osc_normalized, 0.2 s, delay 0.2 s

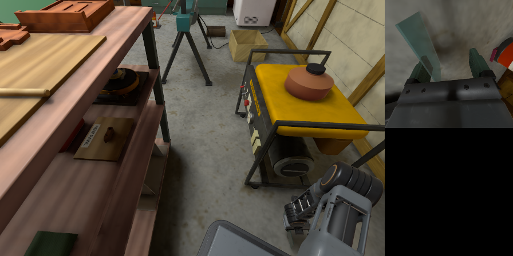R 430 -142 102, 17 -40 -90, 34 -84 43, 80. Base. Head 28 48. Camera 10 203 1042, 59 31 -74, 47 -88 0

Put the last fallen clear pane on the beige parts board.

[0.003, -0.005, -0.018, 0.118, 0.052, 0.001, -0.70, 0.000, 0.000, 0.000, 0.000, 0.000]
